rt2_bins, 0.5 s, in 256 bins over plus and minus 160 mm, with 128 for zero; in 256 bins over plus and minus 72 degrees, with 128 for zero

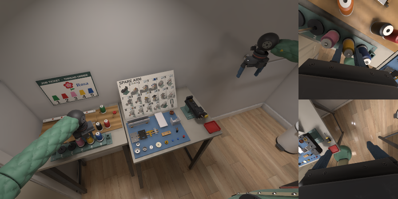R 755 -341 1189, 0 0 -100, 0 -100 0, 110. L 597 676 927, 1 0 -100, 44 -90 0, 34. Base. Camera 125 361 1722, 68 -9 -73, -13 -99 0

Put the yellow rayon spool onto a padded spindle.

0 128 128 128 128 128 128 0 128 128 128 128 128 128 152 128 128 128
